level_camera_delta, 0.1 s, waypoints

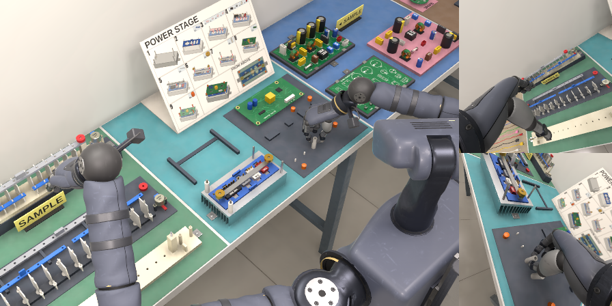R 263 1296 1192, 0 100 0, -99 0 12, 1, tips 14 35 125, 16 57 125, 6 44 72, -10 40 64, -21 39 58. L -287 980 741, 0 100 0, 77 0 -64, 96, tips 15 12 123, 21 -106 124, 4 -106 125, -13 -107 122, -28 -104 102. Base. Camera 1333, 1 75 66, 100 -1 0

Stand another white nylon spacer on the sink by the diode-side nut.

R500496499500500501499t503515495i502486495m500500497r500500497l501500499 L500501500 B500500500
